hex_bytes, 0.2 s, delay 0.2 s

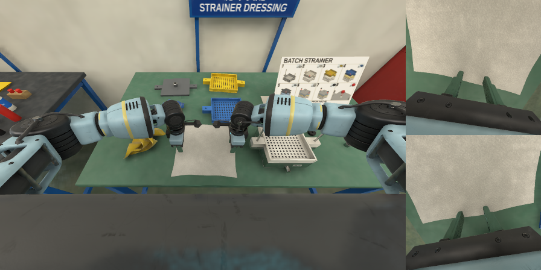R 136 544 327, 0 100 0, 1 0 100, 45. L -103 543 331, 0 100 1, 0 1 -100, 45. Base. Head 0 54. Camera 573, 0 81 58, 100 0 0

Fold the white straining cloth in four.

80380081E80080080097F8027F5822800800800963800800800800800
